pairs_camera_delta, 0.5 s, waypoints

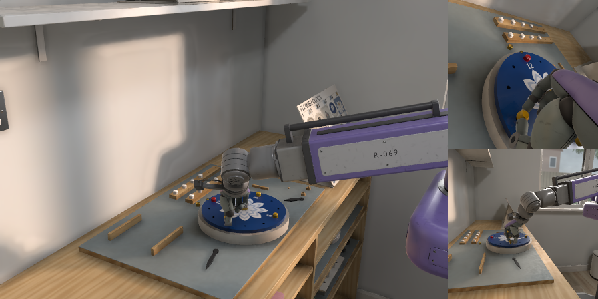R 9 189 1199, -1 94 34, -1 -34 94, 0, tips 17 34 103, 18 61 105, 7 35 81, -8 30 74, -17 32 66. Base. Camera 650, 1 -94 -34

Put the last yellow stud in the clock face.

position x=+0 y=+6 z=+3 rotation rx=-0.1 ry=+0.0 rz=+0.0 thumb thumb_x=+0 thumb_y=+0 thumb_z=+0 index index_x=+0 index_y=-1 index_z=-1 middle middle_x=+0 middle_y=+0 middle_z=+1 ring ring_x=+0 ring_y=+0 ring_z=-1 little little_x=+1 little_y=+0 little_z=+0 | base forward=+0 left=+0 turn_left=+0.0
